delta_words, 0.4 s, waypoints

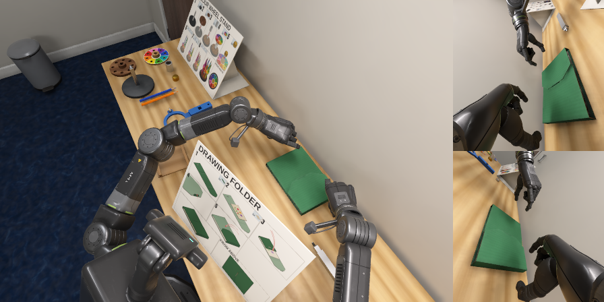R 317 808 346, 22 93 28, -7 -28 96, 44, tips 15 7 120, 15 88 122, 6 44 74, -10 40 66, -21 39 59. L 199 783 548, 50 83 23, -74 27 62, 45, tips 15 -5 121, 15 -88 122, 6 -44 75, -10 -40 66, -21 -39 60. Base. Camera 885, -2 84 55, 100 2 0

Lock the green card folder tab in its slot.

R right 12 up 30 near 21 tipaway 0 open 1t499498501i500500500m500500500r500500500l500500500 L left 12 up 44 away 1 tipaway 0 close 1t500500501i500500500m500500500r500500500l500500500 B500500500
